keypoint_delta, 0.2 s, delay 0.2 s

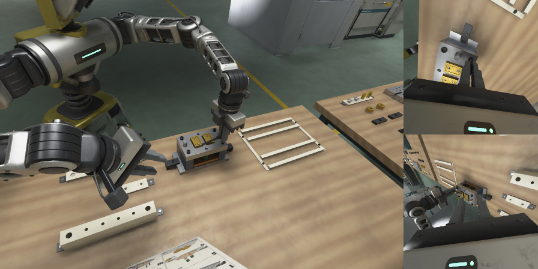R -74 388 290, 56 71 44, -55 71 -44, 28. L 111 496 499, 1 100 0, 54 -1 -84, 5. Base. Camera 627, 5 70 71, 100 -8 0

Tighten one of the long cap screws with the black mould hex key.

R500500500 L499502501491500503507500498 B500500500
